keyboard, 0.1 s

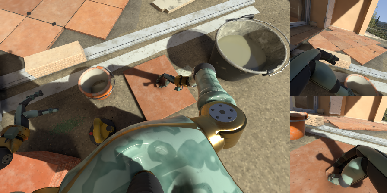R 84 702 351, -61 77 -20, -46 -13 88, 15, tips 13 24 104, 18 51 106, 3 52 105. L -357 445 152, 55 49 67, 77 2 -64, 81, tips 13 10 103, 18 -89 104, 3 -89 105. Camera 738, 0 93 36, 100 0 0

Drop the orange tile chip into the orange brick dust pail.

R> r2 x15
